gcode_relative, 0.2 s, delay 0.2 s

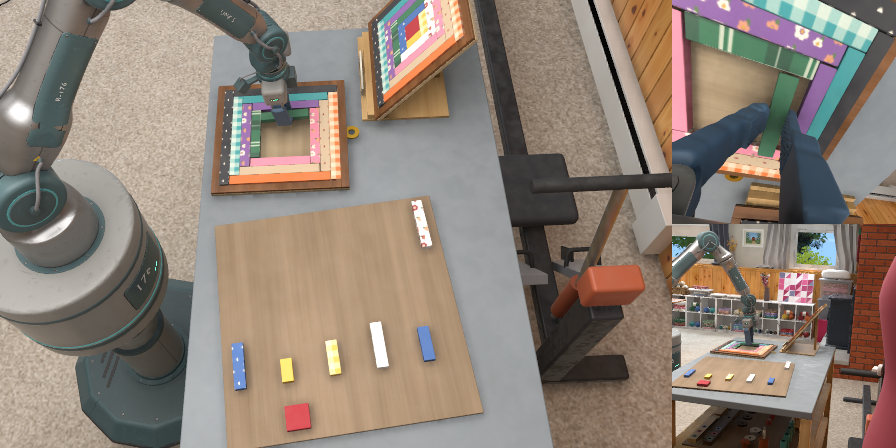R 375 417 39, 4 9 -99, -23 97 8, 20. Base. Camera 693 -458 1163, -12 47 -88, 98 18 -4

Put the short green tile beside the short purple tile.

G91 G1 X-0.2 Y0.1 Z-5.8 A-0.5 B2.0 C-0.5 S12.4
